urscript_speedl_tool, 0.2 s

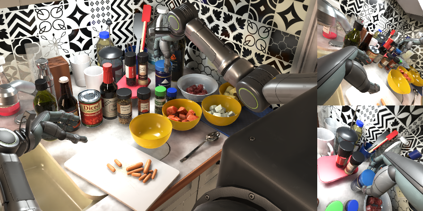R 31 612 1131, 0 100 0, -32 0 95, 56, tips 18 17 148, 28 90 149, 7 92 149, -12 48 75, -25 47 68. L -224 652 789, 82 46 35, 41 -4 -91, 84, tips 18 -5 148, 25 -106 149, 5 -107 149, -15 -107 145, -32 -106 130. Camera 759, 1 58 81, 100 -2 0

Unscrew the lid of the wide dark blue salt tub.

speedl(in_tool([-0.002, -0.006, -0.052, -0.02, 0.01, 0.00]), a=5) # right
rq_move(164) # right
set_thumb([0.001, 0.006, -0.003]) # right
set_index([0.000, -0.008, -0.002]) # right
set_middle([0.000, -0.005, -0.003]) # right
set_ring([0.000, 0.000, -0.008]) # right
set_little([-0.001, 0.003, -0.008]) # right
speedl(in_tool([0.000, 0.000, 0.000, 0.00, 0.00, 0.00]), a=5) # left
rq_move(68) # left
set_thumb([0.000, 0.000, 0.000]) # left
set_index([0.000, 0.000, 0.000]) # left
set_middle([0.000, 0.000, 0.000]) # left
set_ring([0.000, 0.000, 0.000]) # left
set_little([0.000, 0.000, 0.000]) # left
